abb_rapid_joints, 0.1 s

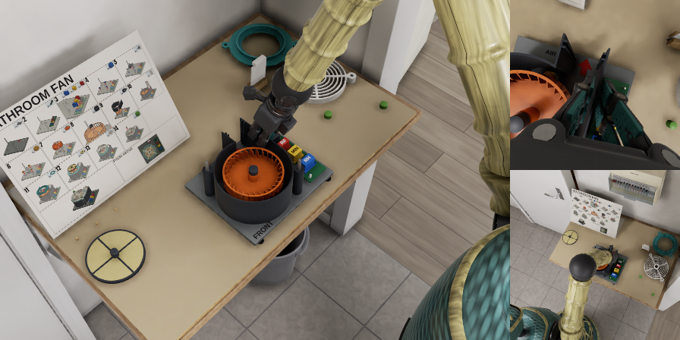R joints 148 9 -10 125 -33 -2 34, 661 -356 959, 34 -7 -94, -24 -97 -2, 14. Torso joints 648. Base. Camera 242 423 2008, 29 -52 -80, -87 -49 0
MoveAbsJ [147.6,8.6,-10.1,125.1,-33.2,-1.7,33.8], vmax, fine, tool0;
g_MoveTo 14.0;
Set_torso [648.3];
Set_base [0.0,0.0,0.0];

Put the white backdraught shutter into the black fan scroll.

MoveAbsJ [150.5,9.7,-9.5,125.2,-33.4,-4.8,33.0], vmax, fine, tool0;
